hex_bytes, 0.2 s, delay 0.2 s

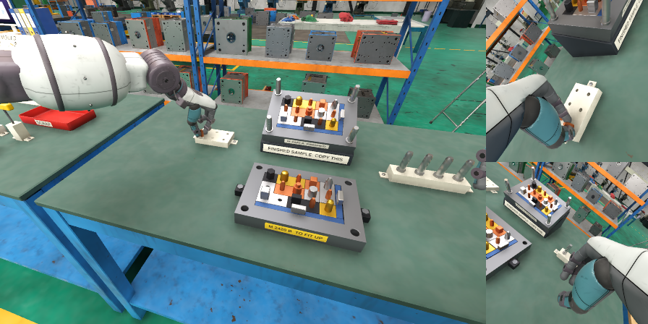R 416 253 255, 0 100 0, 11 0 99, 23, tips 21 37 153, 33 79 155, 9 80 155. L -142 382 673, -13 98 14, -72 0 -69, 0, tips 21 -43 153, 24 -71 155, 9 -54 87. Base. Camera 425, 0 61 79, 100 0 0

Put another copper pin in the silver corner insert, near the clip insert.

800800800800800800CE58008008008008008008008008008428116A4800800800FFF8008008008008008008008027E1800800800
